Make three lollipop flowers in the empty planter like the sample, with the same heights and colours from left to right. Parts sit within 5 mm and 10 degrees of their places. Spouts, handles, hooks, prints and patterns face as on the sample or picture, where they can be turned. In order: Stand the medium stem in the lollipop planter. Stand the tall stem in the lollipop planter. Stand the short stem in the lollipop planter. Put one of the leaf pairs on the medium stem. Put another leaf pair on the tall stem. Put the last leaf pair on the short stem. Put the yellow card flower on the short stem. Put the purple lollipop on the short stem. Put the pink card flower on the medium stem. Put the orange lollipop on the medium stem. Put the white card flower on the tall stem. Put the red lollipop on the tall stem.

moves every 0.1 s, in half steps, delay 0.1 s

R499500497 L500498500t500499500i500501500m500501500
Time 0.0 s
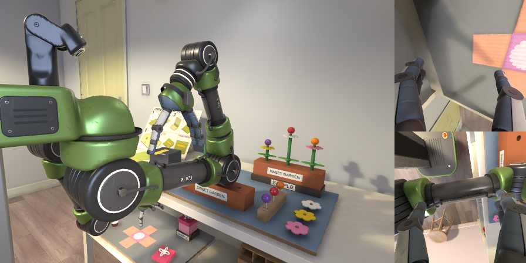C510 R490532386500600500572500569126t500425646i512574647m488574647e522557419 L440676548521588543433545441126t500575645i512426647m488426647e398632460

L500496504505500498500t500491500i500509500m500509500
L501494513514502493500t500488500i500512500m500512500
L502492522525504487500t500489500i500511500m500511500
L501488529535506482500t500489500i500511500m500511500
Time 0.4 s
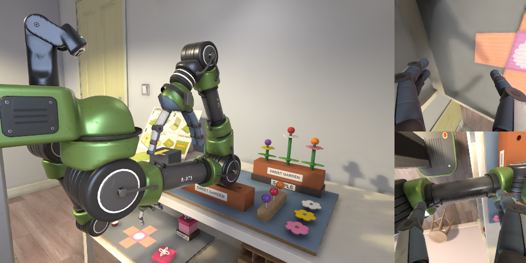C510 R490532386500600500572500569126t500425646i512574647m488574647e522557419 L440675550525584548434551445109t500564646i512438647m488438647e397632459

L495484528543506481500t500489500i500511500m500511500
L486478524545506480500t500489500i500511500m500511500
L464476513544502481500t500489500i500511500m500511500
L442474500544498483500t500489500i500511500m500511500
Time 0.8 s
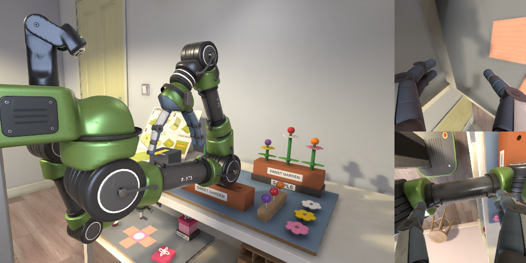C510 R490532386500600500572500569126t500425646i512574647m488574647e522557419 L439672555535567565439569461083t500551646i512450647m488450647e391635450

L414480484538492486500t500489500i500511500m500511500
L392486468528486490500t500489500i500511500m500511500
L378494456518480494500t500489500i500512500m500512500
L372502449507478499500t500489500i500512500m500512500
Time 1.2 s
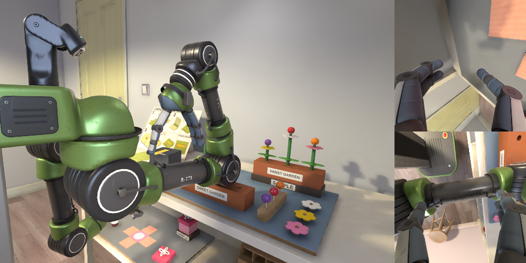C510 R490532386500600500572500569126t500425646i512574647m488574647e522557419 L422669552534552578446579471057t500538646i512463647m488463647e383638433

L371508445500474500500t500492498i500506499m500506499
L373512446495472502500t500496500i500503500m500503500
L374514444490470503500t500492498i500506499m500506499
L375514442488468502500t500484496i500513497m500513497
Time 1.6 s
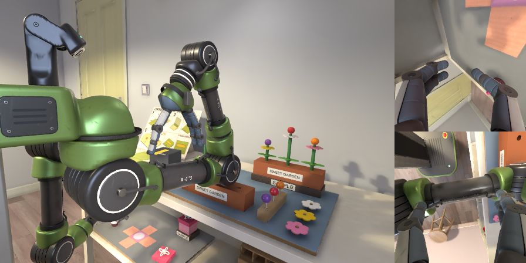C510 R490532386500600500572500569126t500425646i512574647m488574647e522557419 L401671543522554581450578462041t500529645i512471647m488471647e379637420

L375512440487466501500t500496499i500504499m500504499
L377512436487464501500t500506502i500497501m500497501
L378510435485464500500
L378510433485462500500
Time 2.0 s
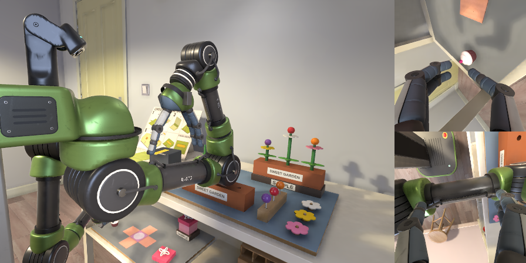C510 R490532386500600500572500569126t500425646i512574647m488574647e522557419 L380673533506560580459574447037t500527645i512474646m488474646e381636412

L381508432483460499500
L383506428483458499500
L383504426484456498500
L386502425484454498500
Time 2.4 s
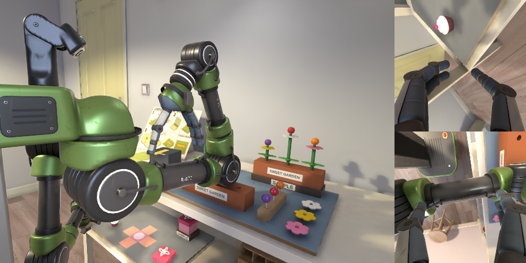C510 R490532386500600500572500569126t500425646i512574647m488574647e522557419 L360675521489567573474569432040t500529646i512472647m488472647e386635408

L390498426484454496500
L395496429485454494500
L409496437487460495500
L429494451491468496500
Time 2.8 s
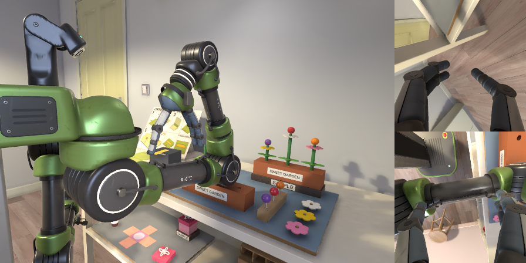C510 R490532386500600500572500569126t500425646i512574647m488574647e522557419 L342675509474574562495563423040t500529646i512472647m488472647e391635409

L455496468494478498500
L476496484496488498500
hold
hold
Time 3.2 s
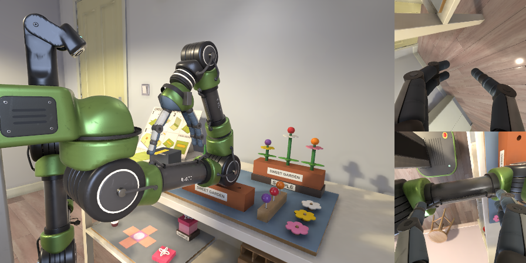C510 R490532386500600500572500569126t500425646i512574647m488574647e522557419 L336674505470576558503561421040t500529646i512472647m488472647e392635411

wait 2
R498496499
R498492499e500494500 L500494500e500494500
R498484499e500486500 L498486499e501486498
R499478497e501478498 L499476497e501476498
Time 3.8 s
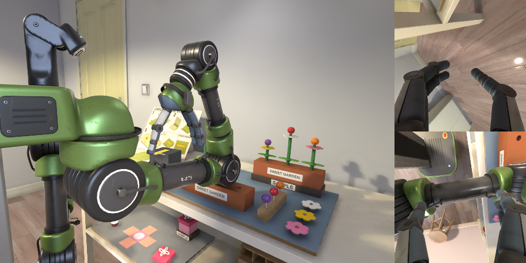C510 R490531386500600500572500569126t500425646i512574647m488574647e522556419 L336674505469576557503561421040t500529646i512472647m488472647e392634411

R499470497e501470498 L499468497e501468498
R499462497e501464498 L501460498e500460500
R499452497e500454500 L500452500e500452500
R499444497e500446500 L500446500e500448500
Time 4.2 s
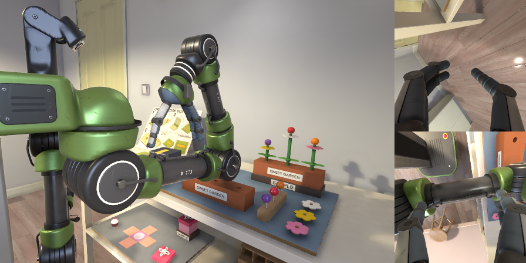C510 R490527386500600500572500569126t500425646i512574647m488574647e522552419 L336669505469576557503561421040t500529646i512472647m488472647e392630411

R499438497e500438500 L500438500e499446502
R498434499e502436501 L500434500e499446502
R500436500e500436500 L498434499e499446502
R498440499e500442500 L498440499e500446500
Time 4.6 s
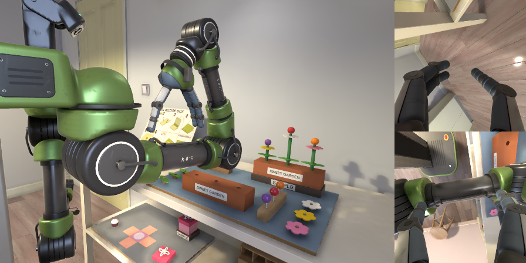C510 R490516386500600500572500569126t500425646i512574647m488574647e522539419 L336658505469576557503561421040t500529646i512472647m488472647e392619412

R499446497e500448500 L498446499e500446500
R499446497e500448500 L500446500e500446500
R499446497e500448500 L500446500e500446500
R499444497e500446500 L500444500e500446500
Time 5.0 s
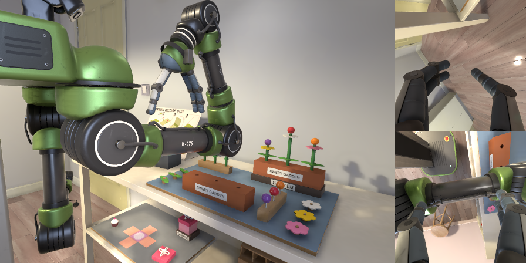C510 R490506386500600500572500569126t500425646i512574647m488574647e522530419 L336649505469576557503561421040t500529646i512472647m488472647e392610412

R499446497e500448500 L499446497e501446498
R499444497e500446500 L499444497e500446500
R498446499e500448500 L499446497e500446500
R498448499e500450500 L500446500e500446500
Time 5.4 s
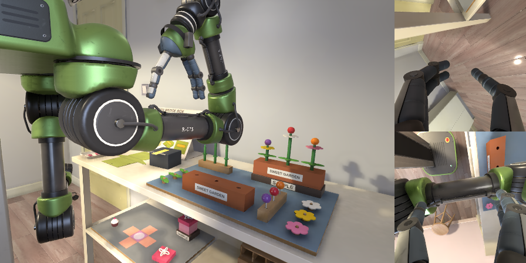C510 R490498386500600500572500569126t500425646i512574647m488574647e522524419 L336641505469576557503561421040t500529646i512472647m488472647e392604412

R498446499e500448500 L500444500e500446500
R499446497e500448500 L500446500e500446500
R499444497e501446498 L498446499e500446500
R499446497e501448498 L498448499e500446500
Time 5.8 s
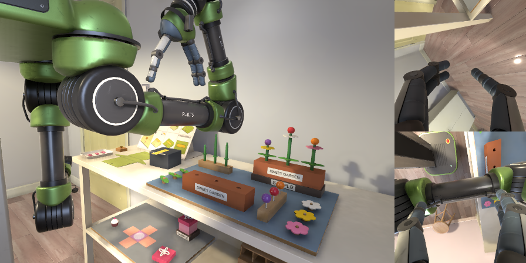C510 R490490386500600500572500569126t500425646i512574647m488574647e522515419 L336632505469576557503561421040t500529646i512472647m488472647e392595412

R499448497e500450500 L498446499e500446500
R499444497e500446500 L501444498e500446500
R499444497e500446500 L501444498e500446500
R499444497e500446500 L501444498e500446500
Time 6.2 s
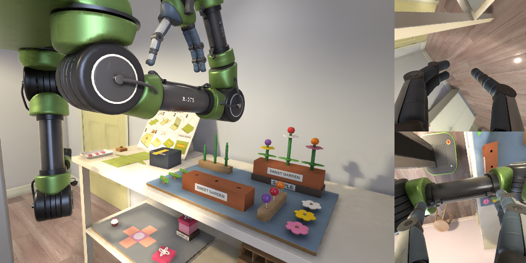C510 R490479386500600500572500569126t500425646i512574647m488574647e522503419 L336622505469576557503561421040t500529646i512472647m488472647e392583412

R499448497e500450500 L498446499e500446500
R498446499e500448500 L498444499e500446500
R498446499e500448500 L498446499e500446500
R498446499e500448500 L498448499e500446500
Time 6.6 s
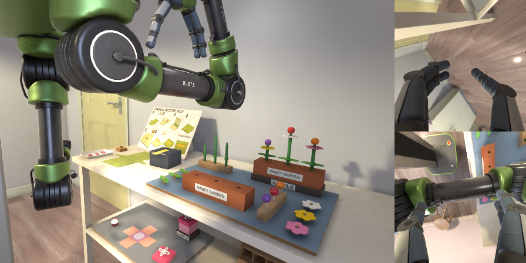C510 R490471386500600500572500569126t500425646i512574647m488574647e522495419 L336613505469576557503561421040t500529646i512472647m488472647e392575412

R499446497e500448500 L498446499e500446500
R499444497e500446500 L501444498e500446500
R499446497e501448498 L501446498e500446500
R499446497e500448500 L501446498e501446498
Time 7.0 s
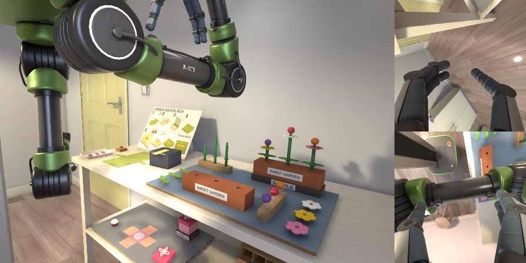C510 R490462386500600500572500569126t500425646i512574647m488574647e522486419 L336604505469576557503561421040t500529646i512472647m488472647e392566412

R499448497e500450500 L498446499e500446500
R499444497e500446500 L498444499e500446500
R499446497e500448500 L498446499e500446500
R499446497e500448500 L499446497e500446500
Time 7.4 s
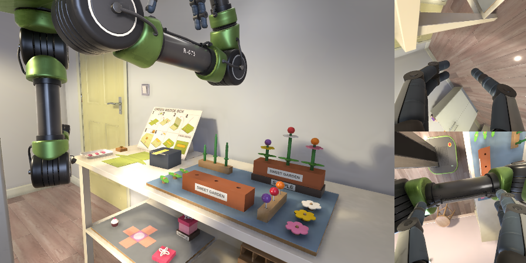C510 R490453386500600500572500569126t500425646i512574647m488574647e522477419 L336595505469576557503561421040t500529646i512472647m488472647e392557412

R499444497e500446500 L499444497e500446500
R499444497e500446500 L501444498e500446500
R499446497e500448500 L500446500e498446499
R499446497e500448500 L500446500e498446499
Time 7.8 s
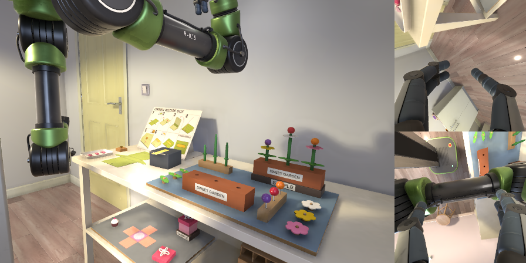C510 R490444386500600500572500569126t500425646i512574647m488574647e522468419 L336586505469576557503561421040t500529646i512472647m488472647e392548412

R499448497e500450500 L498448499e500446500
R498454499e498456499 L498452499e501446498
R498460499e498464499 L499460497e501448498
R499468497e498470499 L499470497e501458498
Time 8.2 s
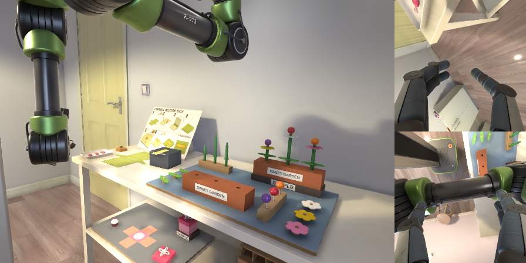C510 R490436386500600500572500569126t500425646i512574647m488574647e522461419 L336579505469576558503561421040t500529646i512472647m488472647e392541412

R497476497 L499478497e501472498
hold
hold
R499496497
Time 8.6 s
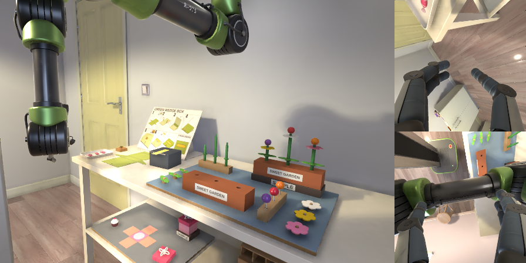C510 R490432386500600500572500569126t500425646i512574647m488574647e522457419 L336575505469576557503561421040t500529646i512472647m488472647e392535411

hold
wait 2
R499496497 L500496500
R499486497e500488500 L500486500e498488499
R499470497e500472500 L498468499e500470500
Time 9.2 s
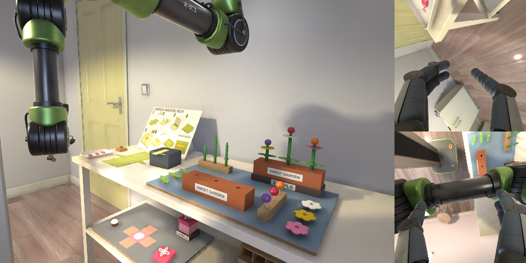C510 R490431386500600500572500569126t500425646i512574647m488574647e522457419 L336574505469576557503561421040t500529646i512472647m488472647e392535411

R499454497e500456500 L499452497e500454500
R497446497e500448500 L499444497e500446500
R497448497e500450500 L499448497e501446498
R499460497e500462500 L499460497e500458500
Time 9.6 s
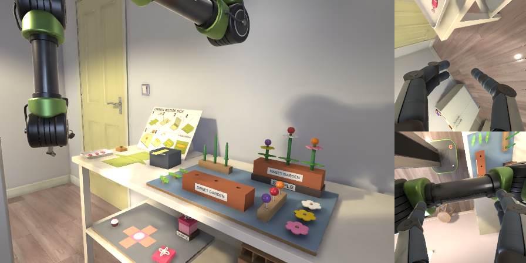C510 R490424386500600500572500569126t500425646i512574647m488574647e522451419 L336567505469576558503561421040t500529646i512472647m488472647e392529411

R498478499
hold
hold
R499496497
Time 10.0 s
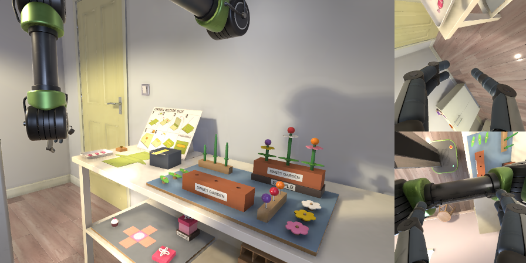C510 R490421386500600500572500569126t500425646i512574647m488574647e522446419 L336563505469576557503561421040t500529646i512472647m488472647e392524411

hold
hold
R494496493499500502500t500502500i500498500m500498500 L506486492501500498500
R491496490496502505500t500511500i500489500m500489500 L518474488502500494500
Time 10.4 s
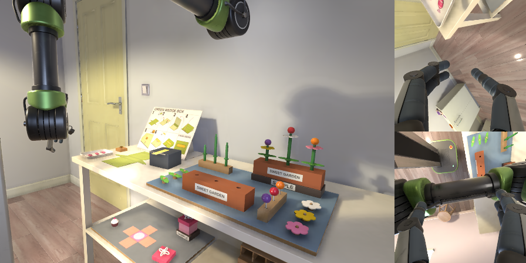C510 R490421386500600500572500569126t500426646i512573647m488573647e522446419 L336563505470576558503561421040t500529646i512472647m488472647e392524411

R497504490494508510500t500512500i500488500m500488500 L544460488503500488500
R509514493491516516500t500511499i500489499m500489499 L573452496503502482500
R526528495487528527500t500510499i500490499m500490499 L599450512507502477500
R536538496485540537500t500511500i500489500m500489500 L613454529511504474500
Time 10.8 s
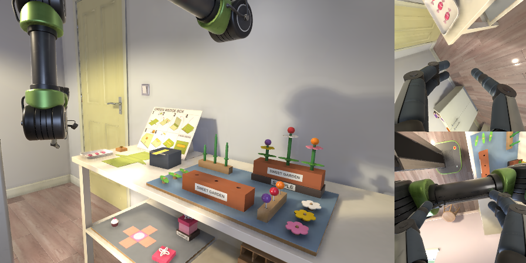C510 R490422385493600496576507565104t500438646i512560647m488560647e524448417 L344557504475577559507562422040t500529646i512472647m488472647e392523409

R543544496484548543500t500502500i500499500m500499500 L621464541514504471500
R545548497485552546500t500510501i500493501m500493501 L624472545515504469500
R545550495488554545500t500503500i500497500m500497500 L629482538512502466500
R545552495490556546500t500504500i500496500m500496500 L633490529507502462500
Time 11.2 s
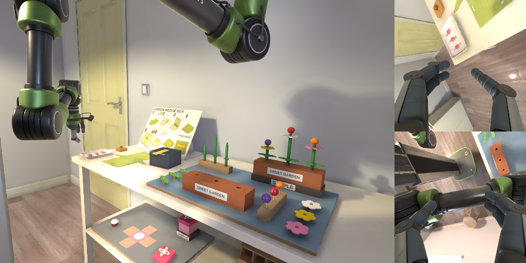C510 R497430385464593493586536537085t500449646i512551647m488551647e532470395 L367551511489575565517566427040t500529646i512472647m488472647e387524407

R545552495493556543500t500502500 L636498517501504461500
R545554495496558542500t500515499i500489500m500489500 L636504506495506459500
R548556494499560539500t500501500i500498500m500498500 L636508502495506459500
R549558492500562537500t500507500i500493500m500493500 L636510500498506458500
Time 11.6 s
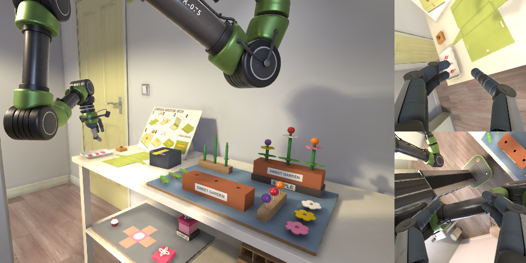C510 R505439385442581505581558508070t500457646i512545647m488545647e531487376 L390551513507576565529560426040t500529646i512472647m488472647e382524408

R551560493502564533500t500494500i500503500m500503500 L637508502502504460500
R551562493503566529500 L639508503504504458500
R551566493503568523500 L637510502505504457500
R553568492503570519500 L639510499505504457500
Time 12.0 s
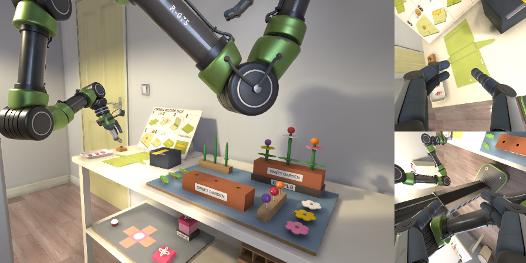C510 R513449384434569530567572480077t500452646i512547647m488547647e523500359 L414552514525571565541554426040t500529646i512472647m488472647e377524408

R555572492504570512500 L637512494505504457500
R557574493501570509500t500499500 L638512490506504455500
R559576494498570504500 L635514486506504455500
R561580495497570501500 L635514482506502455500
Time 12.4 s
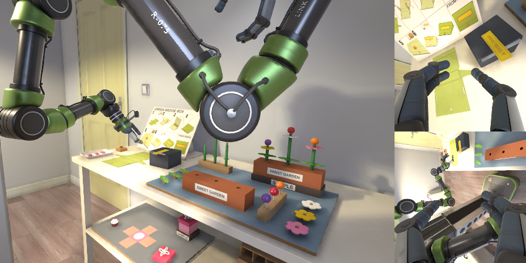C510 R524461384447565555549576457079t500451646i512547647m488547647e512509348 L437554512542561567551545426040t500529646i512472647m488472647e373524409

R565584494493570495500 L635514478507502457500
R569590496490570492500 L635516471507502457500
R573594496486566488500 L633516466507504457500
R577600497480562485500 L632516463507504457500
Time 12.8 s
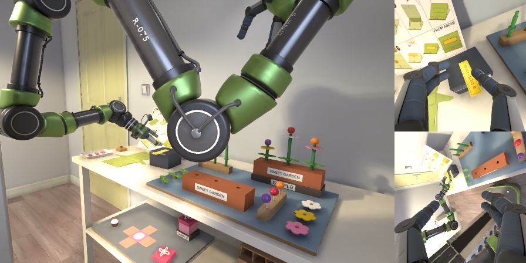C510 R536476384474569568530573438079t500451646i512547647m488547647e501516344 L461556508556547568559534427040t500530646i512472647m488472647e369524413

R581602497474556485500 L630518458506504459500
R583604497471550486500 L629518456505502461500
R585606498467540486500 L628518451505502461500
R584606500464534487500 L628516447505502461500
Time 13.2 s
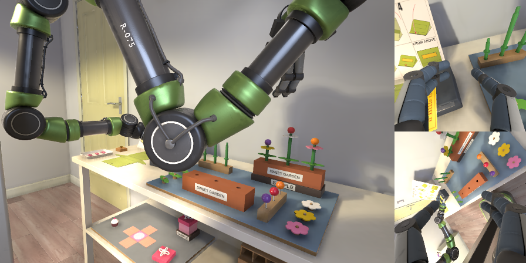C510 R549492383496578562516562423079t500451646i512547647m488547647e494519345 L480558502565534568564524427040t500530646i512472647m488472647e368525418

R584606500460526488500 L627516444504504463500
R584606502459520490500 L624516441504502465500
R581600503458512491500 L617516442505502467500
R576594503459508494500 L609518445505502472500
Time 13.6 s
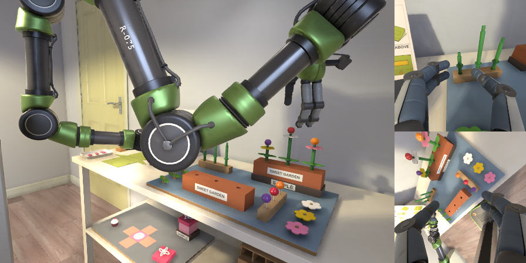C510 R565512383510591541506540409079t500451646i512547647m488547647e492520349 L504561491572515568567510426040t500530646i512472647m488472647e378527429

R576594503460504498500 L605518450504502476500
R578598504458500502500 L606516453504502476500
R581600503456496508500 L592510465502500479500
R578600504457492510500 L571506484502500484500
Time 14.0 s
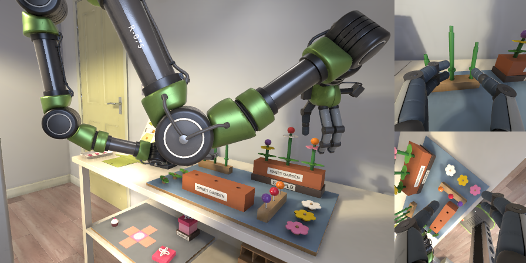C510 R579529382509598518505518402079t500451646i512547647m488547647e499517352 L522563483574503567567502426040t500530646i512472647m488472647e393526435

R563586504464492513500 L544502499
R542566504473494513500
R521540502484496508500
hold
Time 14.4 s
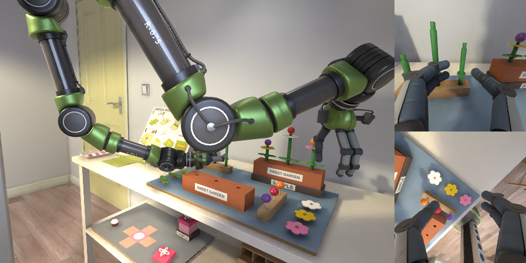C510 R588542382500600501508501400079t500451646i512547647m488547647e507513356 L528564483574500567567500426040t500530646i512472647m488472647e400525436

hold
hold
hold
hold
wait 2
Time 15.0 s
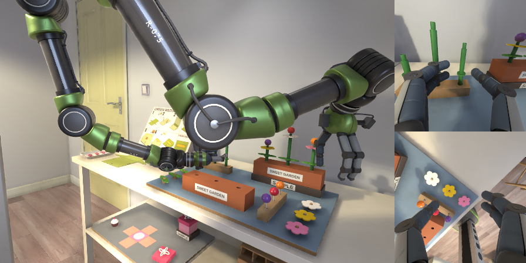C510 R588543382500600500509499400079t500451646i512547647m488547647e507512356 L528564483574500567567500426040t500530646i512472647m488472647e400525437

R496496500
L496498498
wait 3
L508498506t500494500i500505500m500505500
L521500513
L532500522t500494500i500505500m500505500
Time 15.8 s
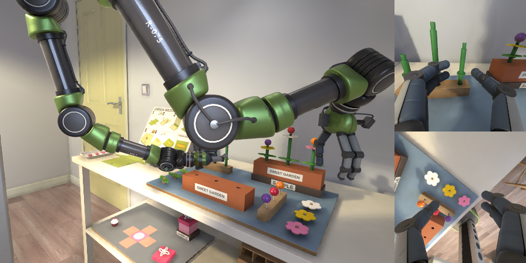C510 R588542383500600500509500400079t500451646i512547647m488547647e507512356 L528564483574500567567500426038t500528646i512473647m488473647e400525437

L535502525t500494500i500505500m500505500
L529500523t500494500i500505500m500505500
L519498517t500494500i500505500m500505500
L509498510t500494500i500505500m500505500
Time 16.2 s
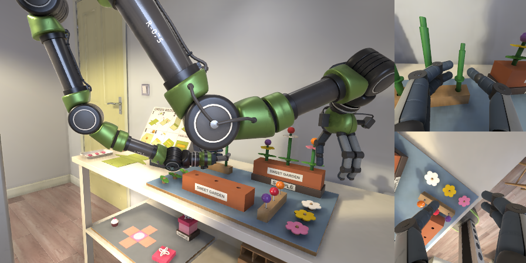C510 R588543383500600500509500400079t500451646i512547647m488547647e507512356 L534564487574500567567500426024t500520646i512479647m488479647e408523439

Lt500494500i500505500m500505500
Lt500494500i500505500m500505500
Lt500494500i500505500m500505500
Lt500494500i500505500m500505500
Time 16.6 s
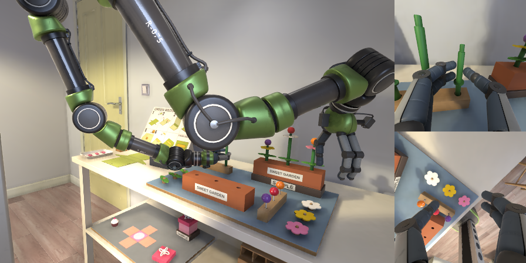C510 R588542382500600500509500400079t500451646i512547647m488547647e507512356 L535564488574500567567500426011t500513646i512485647m488485647e410522440

Lt500498499i500502499m500502499
Lt500495497i500504498m500504498
hold
Lt500494498i500505499m500505499
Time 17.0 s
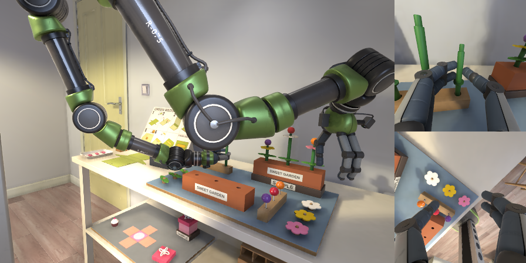C510 R588542382500600500509500400079t500451646i512547647m488547647e507512356 L535564488574500567567500426008t500512646i512486647m488486647e410522440

L498498499
L498492499
L498486499
L497472501
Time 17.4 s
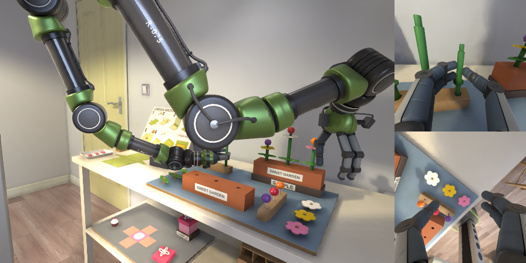C510 R588542383500600500509500400079t500451646i512547647m488547647e507512356 L535563488574500567567500426008t500511646i512487647m488486647e409522440

L497458501
L497446501
L497442497
L497444481501504498500
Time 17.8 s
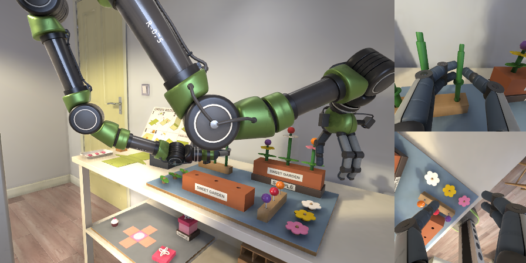C510 R588542383500600500509500400079t500451646i512547647m488547647e507512356 L535558488574500567567500426008t500511646i512487647m488487647e407523439

L497448460501508498500
L497458428500514500500
L501466399500520500500
L500476379500524500500
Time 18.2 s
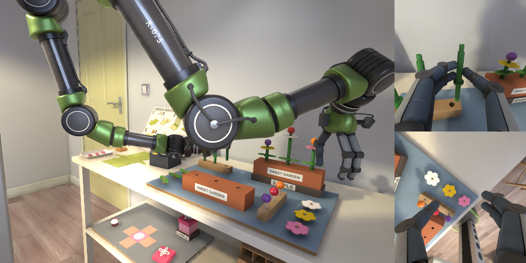C510 R588542383500600500509499400079t500451646i512547647m488547647e507512356 L535549480578500563563500422008t500511646i512487647m488487647e400525436

L499480370501528498500
L498486367501530498500
L500488368501532498500
L500492368500532500500
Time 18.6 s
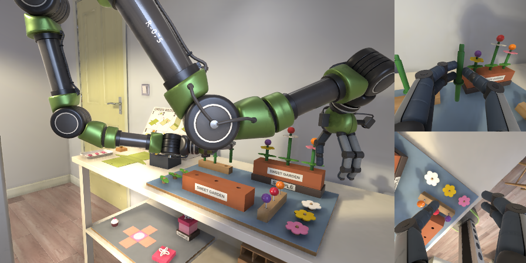C510 R588542382500600500509500400079t500451646i512547647m488547647e507512356 L536546458586500551551500414008t500511646i512487647m488487647e395526433

L501494366500532500500
L499498366500530500500
L500500368500530500500
L501504373500526500500
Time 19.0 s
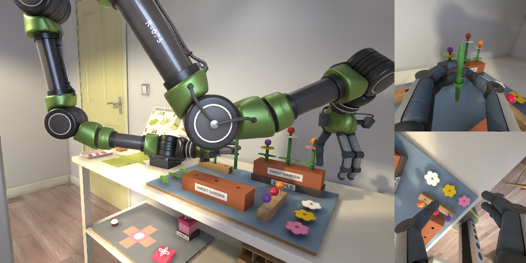C510 R588542383500600500509499400079t500451646i512547647m488547647e507512356 L537546439593500537537500407008t500511646i512487647m488487647e394526431

L500510383500524500500
L500516411500518500500
L498518443500512500500
L497512471
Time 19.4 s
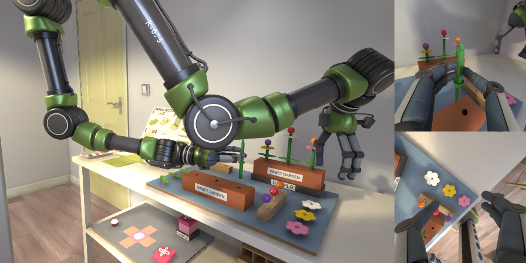C510 R588542382500600500509500400079t500451646i512547647m488547647e507512356 L537547419597500524524500403008t500511646i512487647m488487647e395526430

L498506488
hold
L498500499
hold
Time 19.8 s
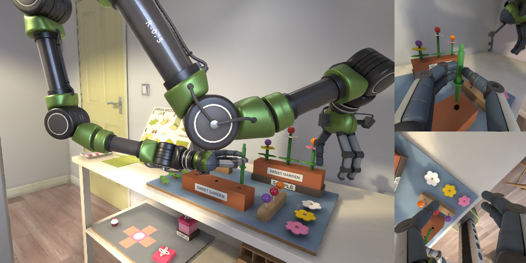C510 R588542383500600500509500400079t500451646i512547647m488547647e507512356 L537549415598500521521500402008t500511646i512487647m488487647e396526429

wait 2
L496498500
L490500498
L486502497
L484502496
L486504497
